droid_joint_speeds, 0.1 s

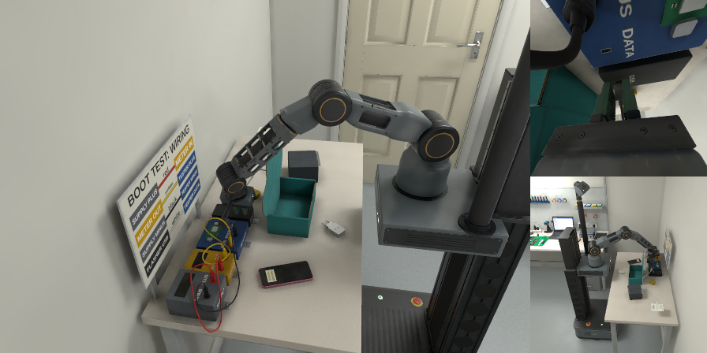R joints -16 61 73 -29 57 126, 598 71 890, 0 -42 -91, 100 -3 2, 15. Torso joints 583. Base. Camera 306 1020 1682, 18 -81 -56, -98 -19 -4

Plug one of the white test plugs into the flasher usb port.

[0.00, 0.07, -0.03, -0.01, -0.04, 0.03, 1.00, -0.001, 0.000, 0.000, 0.00]
